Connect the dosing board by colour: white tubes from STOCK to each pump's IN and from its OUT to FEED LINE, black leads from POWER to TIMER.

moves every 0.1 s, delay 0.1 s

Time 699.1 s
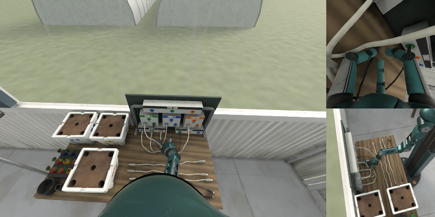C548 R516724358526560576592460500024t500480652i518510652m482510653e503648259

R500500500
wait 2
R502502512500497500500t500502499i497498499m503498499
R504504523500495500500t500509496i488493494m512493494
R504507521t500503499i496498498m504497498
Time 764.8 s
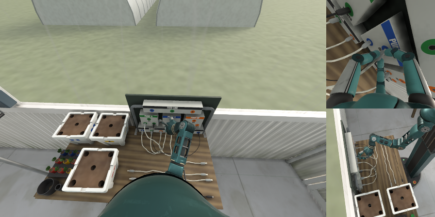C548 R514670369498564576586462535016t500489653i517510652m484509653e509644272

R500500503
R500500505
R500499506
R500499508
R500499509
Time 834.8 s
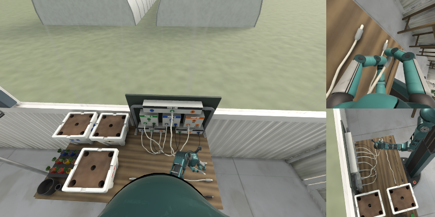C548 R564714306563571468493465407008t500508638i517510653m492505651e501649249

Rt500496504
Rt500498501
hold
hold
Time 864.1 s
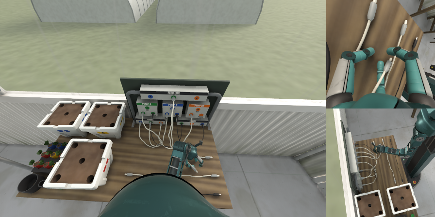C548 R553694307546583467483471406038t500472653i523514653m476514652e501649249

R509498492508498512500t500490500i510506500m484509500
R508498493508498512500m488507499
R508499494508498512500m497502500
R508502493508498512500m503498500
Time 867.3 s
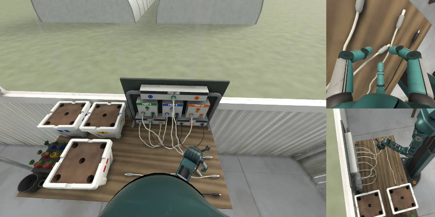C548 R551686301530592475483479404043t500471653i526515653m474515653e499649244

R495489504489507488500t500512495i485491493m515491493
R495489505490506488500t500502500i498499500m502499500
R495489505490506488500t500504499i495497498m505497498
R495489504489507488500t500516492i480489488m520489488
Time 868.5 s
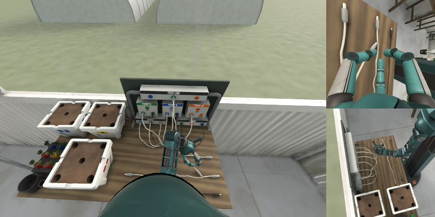C548 R547677303548568445458463417021t500480652i516509652m484509652e501648258

R500520500e500520499
R500522500e500521499
R500520500e500521500
R500513500e500517500
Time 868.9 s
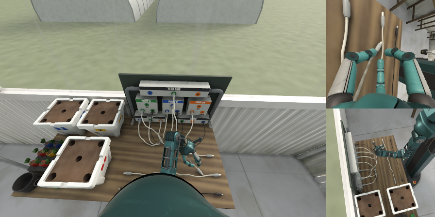C548 R547678303548568445458463417023t500480653i517510652m483510652e501647257

R500505500
hold
hold
hold
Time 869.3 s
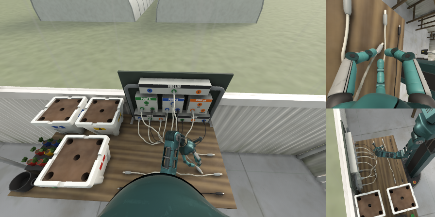C548 R547677303548568445458463417023t500480653i517510652m483510652e501648258

R503505495500501499500
R506509491499502499500
R508510489499502499500
R507508491500502499500
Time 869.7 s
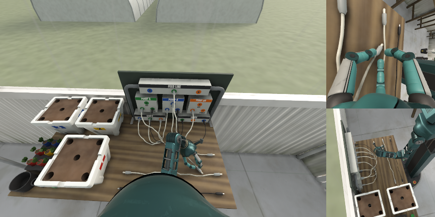C548 R549679301548567444456463418023t500480653i517510652m483510652e501648256

R504505494
hold
R500501500
hold
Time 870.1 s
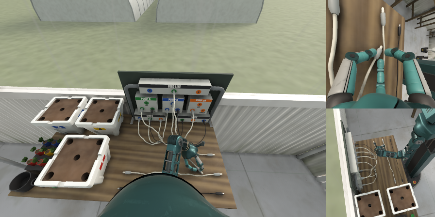C548 R551681299548567443455463419023t500480653i517510652m483510652e501649254

hold
hold
hold
Ri495497500
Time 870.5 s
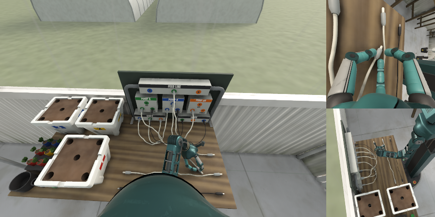C548 R551681299548567443455463419023t500480653i517510652m483510652e501649254

Ri490494500
hold
hold
hold
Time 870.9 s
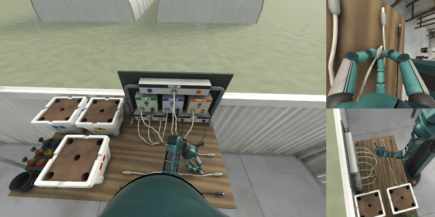C548 R551681299548567443455463419017t500480653i509505653m483510652e501649254

hold
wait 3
R500502499
R500504499
R500506499
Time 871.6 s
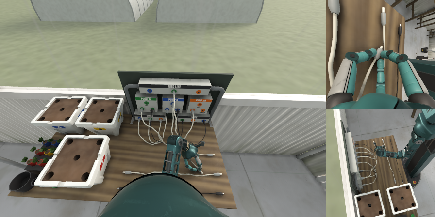C548 R551682298548567443455463419016t500480653i507504652m483510652e501649254

R500506500
R500506500
R500506500
hold
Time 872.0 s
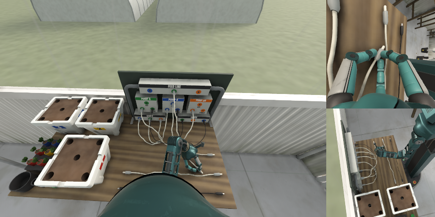C548 R551684299548567443454464419015t500481652i508504652m483510652e501649253

hold
Ri499499501
Ri498499501
hold
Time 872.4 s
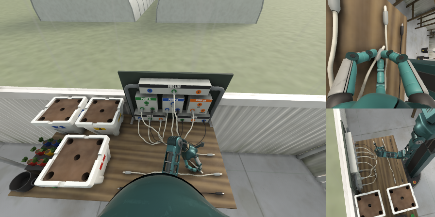C548 R551684299548567443454464419015t500482652i508505653m483510652e501649254

Ri496498499
Ri496497497m499501501
hold
hold
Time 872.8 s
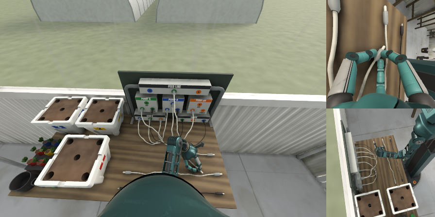C548 R551684299548567443454464419014t500482652i507504653m484510652e501649254

hold
hold
Rt500521494i500500499m520489491
Rt500523494
Rt500520494
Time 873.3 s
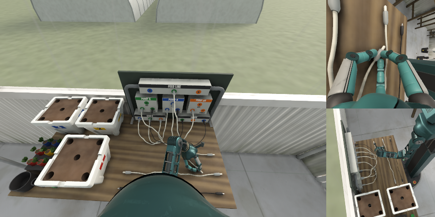C548 R551684299548567443454464419011t500484652i508505653m486508652e501649254

Ri498499498
Rt500516493i497498498m518489490
Rt500515493i496498499
hold
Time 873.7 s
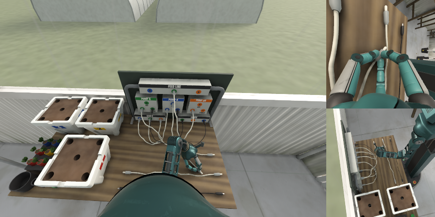C548 R551684299548567443455464419008t500488654i508504652m486508653e501649254

Ri496497500
Rm519489489
hold
hold
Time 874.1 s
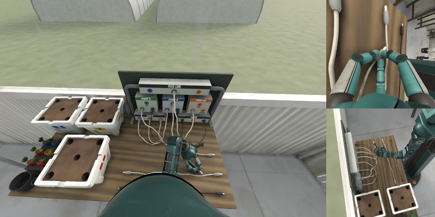C548 R551684299548567443455464419009t500488654i508505653m485508653e501649254

R500500498
R500496498
R500489499i500500498
R500484500
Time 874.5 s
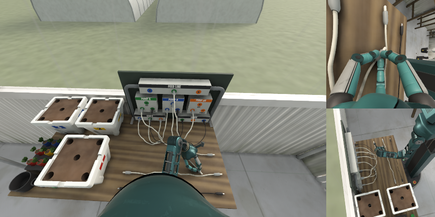C548 R551683298548567443455463419007t500488654i506504653m485509653e501649253

R500488500i503501497
R500495500i502501499
Ri501500500
Ri500500502
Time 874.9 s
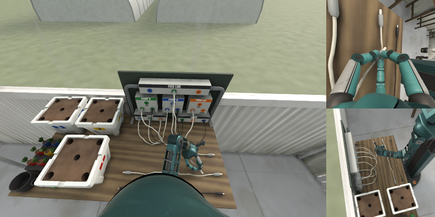C548 R551679298548567443455463419008t500488654i508504651m485509653e501649254

hold
hold
hold
R498492501500498500500
R495484502500496500500
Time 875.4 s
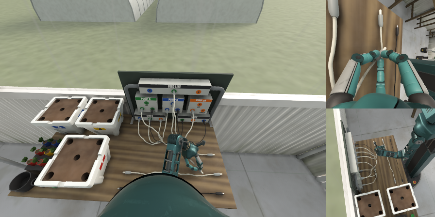C548 R551678298548567443455463419009t500488654i508505653m485509653e501649254

R490481505500492500500
R485481508499488500500
R482483509499485500500
R481486510500484500500
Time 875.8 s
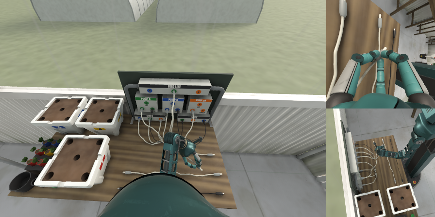C548 R547671301554567449465463414009t500489654i508505653m485509653e500649254

R481489510500484500500
R481491510500484501500
R480492510500484501500
R481493510500484500500
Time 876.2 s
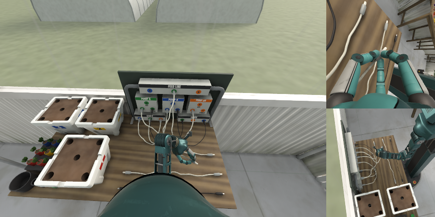C548 R539665306565567464488463408008t500489654i508505653m485509653e499649251

R484494509500486500500
R488496507500490501500
R493498503500495500500
R498500501500498500500
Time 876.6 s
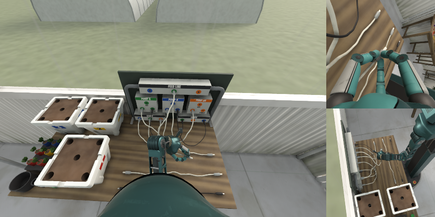C548 R532663310571567479507463407008t500489654i508505653m485509653e498649248

hold
hold
hold
R500497500e500497501
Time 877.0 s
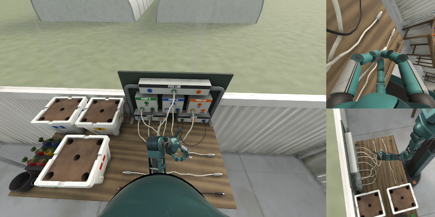C548 R531663310571567480509463407008t500489654i508505653m485509653e498649248

R500491500e500491501
R500485500e500485500
R500481500e500481501
R500476500e500480503
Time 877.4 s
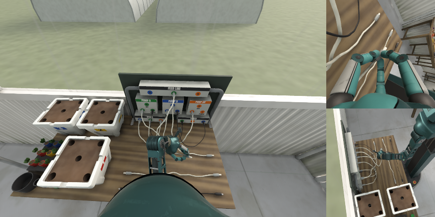C548 R531662310571567480509463407008t500489654i508505653m485509653e498650248

R500476500e500480503
R500478500e500480502
R500481500e500480500
R500481500e500480500
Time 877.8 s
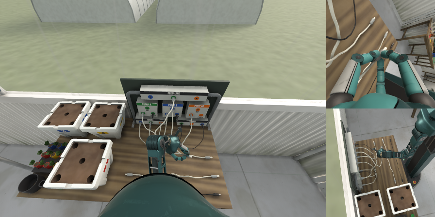C548 R531661310571567480509463407008t500489654i508505653m485509653e498650249

R500480499e500480500
R500481500e500480500
R500481500e500480500
R500480500e500480501
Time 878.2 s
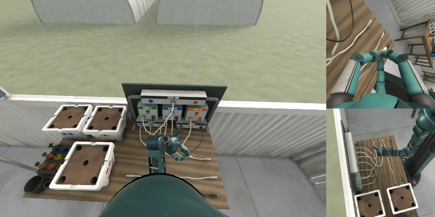C548 R531661310571567480509463407008t500489654i508505652m485509653e498650249

R500480500e500480501
R500481500e500480500
R500480500e500480500
R500480500e500480500
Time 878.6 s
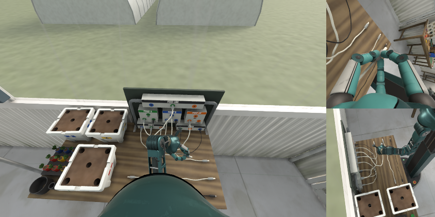C548 R531661310571567480509463407008t500489654i508505653m485509653e498650249

R500481500e500480500
R500481500e500480500
R500483500e500480499
R500488500e500481497
